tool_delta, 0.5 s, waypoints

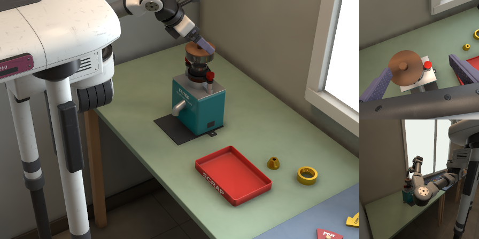R 74 879 1533, 60 75 28, 42 -1 -91, 110. Base. Camera 1212, 1 61 79, 100 -2 0

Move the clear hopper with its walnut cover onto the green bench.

R505456526500507500500 B500500500
